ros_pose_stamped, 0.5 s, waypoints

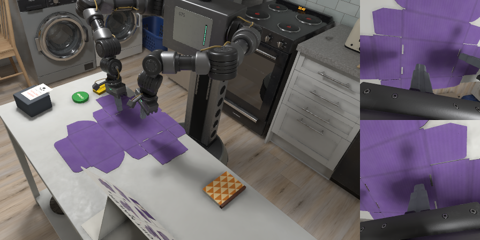R 525 -95 46, 5 24 -97, -19 -95 -24, 0. L 548 76 114, -6 -23 -97, -28 -93 23, 0. Camera 1252 735 918, -63 -42 -65, -61 79 8
right_pose: {position: {x: 0.5246, y: -0.0951, z: 0.0465}, orientation: {x: -0.988, y: 0.095, z: -0.013, w: 0.122}}
right_gripper: {position: 0.0000}
left_pose: {position: {x: 0.5478, y: 0.0761, z: 0.1141}, orientation: {x: 0.982, y: -0.145, z: -0.011, w: 0.118}}
left_gripper: {position: 0.0000}

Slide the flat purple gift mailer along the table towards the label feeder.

right_pose: {position: {x: 0.5247, y: -0.0961, z: 0.0461}, orientation: {x: -0.988, y: 0.091, z: -0.013, w: 0.120}}
right_gripper: {position: 0.0004}
left_pose: {position: {x: 0.5591, y: 0.0773, z: 0.0481}, orientation: {x: 0.988, y: -0.099, z: -0.010, w: 0.120}}
